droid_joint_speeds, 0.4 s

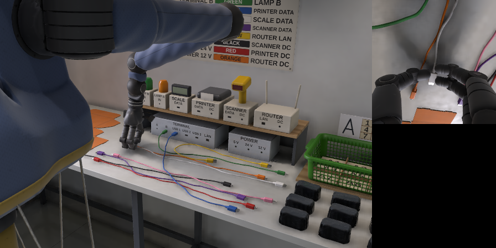R joints 88 16 -114 97 -61 -1 -15, 688 58 11, -6 9 -99, -99 -10 5, 8, tips 0 -19 159, 15 10 159, -15 13 161. Torso joints 779. Base. Camera -550 -763 662, 85 39 -35, 42 -91 0

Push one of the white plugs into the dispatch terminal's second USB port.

[0.13, 0.12, 0.10, 0.16, -0.10, 0.05, 0.29, 1.00, 0.000, 0.000, 0.000, 0.000, 0.000, 0.000, 0.000, 0.000, 0.000, 0.012, 0.000, 0.000, 0.000]
